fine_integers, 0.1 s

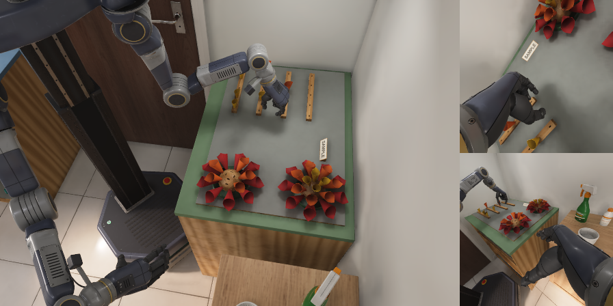R 500 -123 174, -55 42 -72, 52 85 10, 96, tips 15 -12 123, 21 106 124, 4 106 125, -13 107 122, -28 104 102. L 331 530 106, -25 -2 -97, -89 -38 24, 22, tips 15 -21 124, 15 -73 125, 6 -43 74, -10 -40 66, -22 -40 59. Base. Camera 899 -103 1066, -45 34 -83, 65 76 -5
50050,-12305,17398,-6078,-23263,-3751,9600,1494,-1202,12307,2111,10563,12424,395,10632,12533,-1254,10667,12163,-2815,10435,10223,33059,53038,10616,24701,-16527,-2993,2223,1483,-2081,12396,1531,-7270,12536,645,-4338,7369,-971,-4020,6583,-2176,-3951,5910,0,0,0

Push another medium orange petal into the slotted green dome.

50052,-12299,17401,-6071,-23261,-3759,9600,1492,-1200,12307,2112,10562,12425,393,10631,12533,-1256,10666,12164,-2816,10434,10224,30873,57996,10218,25356,-16714,-2037,2221,1495,-2041,12398,1528,-7256,12533,643,-4343,7317,-974,-4066,6572,-2134,-3948,5848,3,-4,-1
